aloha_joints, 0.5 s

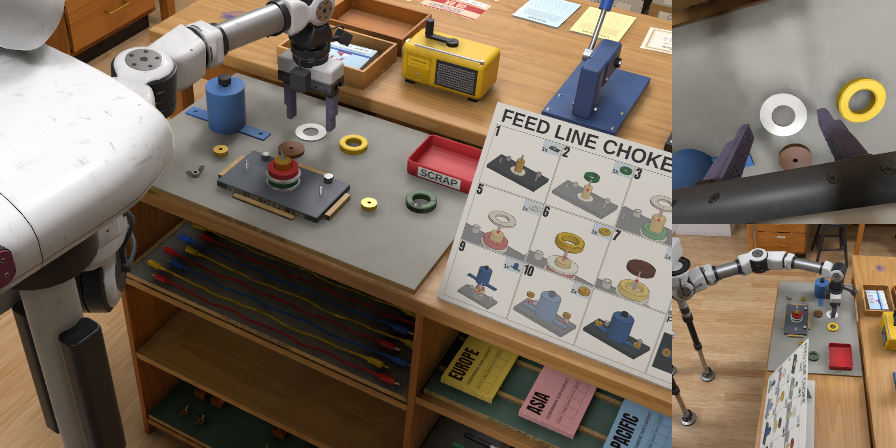R joints -38 96 96 47 81 89 -15, 906 169 48, 0 0 -100, 11 -99 0, 73. Torso joints 475. Base. Camera -223 -704 929, 64 46 -62, 59 -80 2
[-0.663, 1.674, 1.677, 0.829, 1.420, 1.558, -0.268, 0.66, 0.475, 0.000, 0.000, 0.000]

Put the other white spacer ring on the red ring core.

[-0.659, 1.656, 1.688, 0.826, 1.431, 1.540, -0.269, 0.66, 0.475, 0.000, 0.000, 0.000]
